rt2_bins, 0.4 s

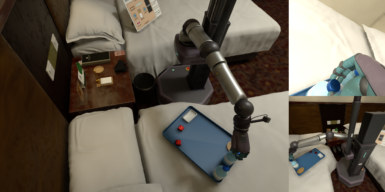R 3 811 683, -6 5 -100, 18 98 4, 21, tips 15 26 124, 24 61 125, 6 62 125, -10 43 56, -22 42 51. Base. Camera 476 1063 1546, -5 -59 -80, -100 10 -1

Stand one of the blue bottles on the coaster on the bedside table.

0 161 93 158 128 128 115 241 129 132 126 127 126 127 128 126 127 128 128 128 128 128 128 128 128 128
